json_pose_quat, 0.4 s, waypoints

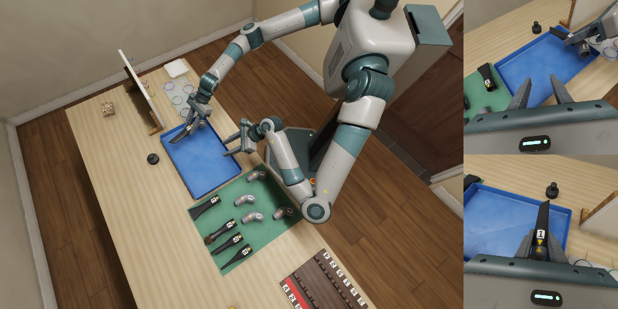R 739 223 76, 39 51 -77, 76 -65 -4, 36. L 537 334 126, 68 7 -73, 13 -99 3, 51. Camera 449 768 995, 6 -42 -90, -99 -12 -1
{"right": {"position": [0.739, 0.223, 0.076], "rotation": [0.160, -0.856, -0.388, -0.303], "gripper": 0.036}, "left": {"position": [0.537, 0.334, 0.126], "rotation": [0.013, -0.927, -0.068, -0.369], "gripper": 0.051}}

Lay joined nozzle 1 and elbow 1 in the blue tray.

{"right": {"position": [0.755, 0.208, 0.023], "rotation": [0.156, -0.854, -0.389, -0.309], "gripper": 0.026}, "left": {"position": [0.502, 0.456, 0.117], "rotation": [0.054, -0.919, -0.171, -0.352]}}
